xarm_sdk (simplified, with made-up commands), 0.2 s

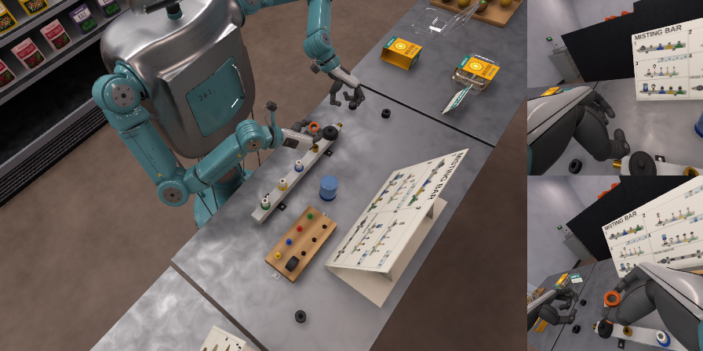R 407 112 230, -13 91 -38, 96 2 -28, 13, tips 15 27 124, 15 66 125, 7 44 63. L 416 281 172, 24 -37 -90, -85 -52 -1, 15, tips 17 -26 106, 17 -68 108, 7 -44 74. Base. Camera 775 -449 1049, -39 35 -85, 76 64 -9
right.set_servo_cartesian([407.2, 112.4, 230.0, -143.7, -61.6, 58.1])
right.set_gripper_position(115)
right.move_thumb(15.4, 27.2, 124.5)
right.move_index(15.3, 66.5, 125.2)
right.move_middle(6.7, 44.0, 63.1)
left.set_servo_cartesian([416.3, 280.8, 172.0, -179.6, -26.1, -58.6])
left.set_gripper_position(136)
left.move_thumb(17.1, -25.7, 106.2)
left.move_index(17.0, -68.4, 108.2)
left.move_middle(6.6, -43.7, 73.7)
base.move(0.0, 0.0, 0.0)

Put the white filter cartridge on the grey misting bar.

right.set_servo_cartesian([389.7, 160.4, 225.6, -155.6, -58.7, 76.0])
right.set_gripper_position(0)
right.move_thumb(16.3, 35.9, 122.7)
right.move_index(16.4, 58.6, 123.3)
right.move_middle(6.7, 44.0, 63.0)
left.set_servo_cartesian([416.4, 280.9, 172.1, -179.7, -26.2, -58.6])
left.set_gripper_position(137)
left.move_index(16.9, -68.5, 108.1)
left.move_middle(6.6, -43.7, 73.8)
